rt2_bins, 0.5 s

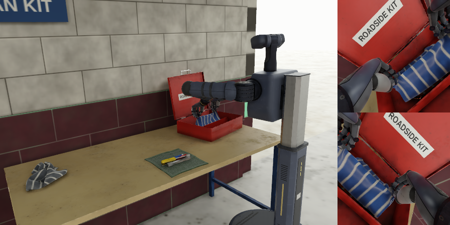R 629 -176 131, 14 5 -99, 95 29 15, 0, tips 16 52 120, 24 55 125, 4 53 123, -13 51 122, -28 53 109. L 610 26 132, 15 -2 -99, -98 10 -15, 0, tips 17 -46 122, 21 -58 126, 4 -51 123, -12 -50 121, -28 -52 110. Base. Camera -806 1456 697, 75 -61 -25, -64 -77 -4

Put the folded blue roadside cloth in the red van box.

0 150 130 110 126 137 128 255 128 128 128 128 128 128 128 128 128 128 128 128 128 128 128 150 129 110 129 135 128 255 128 128 128 128 128 128 128 128 128 128 128 128 128 128 128 128 128 128
